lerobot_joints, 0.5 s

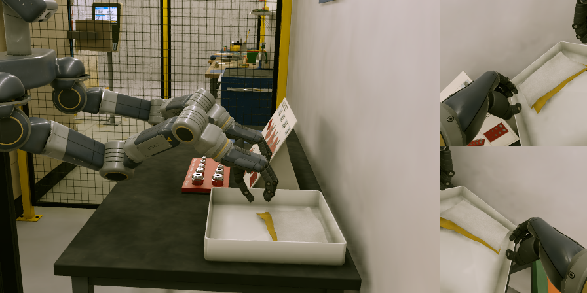R joints -35 67 57 83 -30 -74 -34, 669 -174 149, 25 2 -97, 96 6 25, 22, tips 15 29 124, 21 65 125, 4 65 125, -13 66 122, -27 68 110. L joints 16 78 -71 76 33 -72 53, 668 38 149, 26 -2 -97, -96 6 -26, 23, tips 15 -28 124, 21 -65 126, 4 -66 125, -13 -66 122, -28 -68 109. Torso joints 536. Base. Camera 617 -1198 554, -4 96 -27, 100 5 2
{"right_j1.pos": -34.7, "right_j2.pos": 66.8, "right_j3.pos": 56.5, "right_j4.pos": 82.5, "right_j5.pos": -29.6, "right_j6.pos": -73.6, "right_j7.pos": -34.1, "right_grip.pos": 22, "right_thumb_x.pos": 15.1, "right_thumb_y.pos": 28.5, "right_thumb_z.pos": 124.1, "right_index_x.pos": 20.6, "right_index_y.pos": 64.8, "right_index_z.pos": 125.1, "right_middle_x.pos": 4.0, "right_middle_y.pos": 65.3, "right_middle_z.pos": 125.2, "right_ring_x.pos": -12.6, "right_ring_y.pos": 66.2, "right_ring_z.pos": 121.8, "right_little_x.pos": -27.3, "right_little_y.pos": 67.6, "right_little_z.pos": 109.5, "left_j1.pos": 16.4, "left_j2.pos": 78.3, "left_j3.pos": -71.3, "left_j4.pos": 76.1, "left_j5.pos": 32.8, "left_j6.pos": -71.9, "left_j7.pos": 53.3, "left_grip.pos": 24, "left_thumb_x.pos": 15.1, "left_thumb_y.pos": -27.9, "left_thumb_z.pos": 124.1, "left_index_x.pos": 20.9, "left_index_y.pos": -65.4, "left_index_z.pos": 125.5, "left_middle_x.pos": 3.6, "left_middle_y.pos": -65.6, "left_middle_z.pos": 125.2, "left_ring_x.pos": -12.5, "left_ring_y.pos": -65.9, "left_ring_z.pos": 121.6, "left_little_x.pos": -28.1, "left_little_y.pos": -68.2, "left_little_z.pos": 109.2, "t1.pos": 536.3, "forward.pos": 0.0, "left.pos": 0.0, "turn_left.pos": 0.0}

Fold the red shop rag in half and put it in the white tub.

{"right_j1.pos": -33.7, "right_j2.pos": 69.4, "right_j3.pos": 55.0, "right_j4.pos": 81.7, "right_j5.pos": -32.4, "right_j6.pos": -77.9, "right_j7.pos": -33.4, "right_grip.pos": 22, "right_thumb_x.pos": 15.0, "right_thumb_y.pos": 28.6, "right_thumb_z.pos": 124.1, "right_index_x.pos": 20.6, "right_index_y.pos": 64.8, "right_index_z.pos": 125.1, "right_middle_x.pos": 4.0, "right_middle_y.pos": 65.1, "right_middle_z.pos": 125.0, "right_ring_x.pos": -12.5, "right_ring_y.pos": 65.3, "right_ring_z.pos": 121.8, "right_little_x.pos": -27.6, "right_little_y.pos": 67.2, "right_little_z.pos": 109.4, "left_j1.pos": 15.6, "left_j2.pos": 80.5, "left_j3.pos": -69.1, "left_j4.pos": 74.8, "left_j5.pos": 37.0, "left_j6.pos": -75.0, "left_j7.pos": 50.5, "left_grip.pos": 24, "left_thumb_x.pos": 15.0, "left_thumb_y.pos": -27.2, "left_thumb_z.pos": 123.6, "left_index_x.pos": 21.0, "left_index_y.pos": -65.7, "left_index_z.pos": 125.4, "left_middle_x.pos": 3.6, "left_middle_y.pos": -66.1, "left_middle_z.pos": 124.9, "left_ring_x.pos": -12.5, "left_ring_y.pos": -65.4, "left_ring_z.pos": 122.0, "left_little_x.pos": -28.5, "left_little_y.pos": -67.5, "left_little_z.pos": 109.9, "t1.pos": 536.2, "forward.pos": 0.0, "left.pos": 0.0, "turn_left.pos": 0.0}
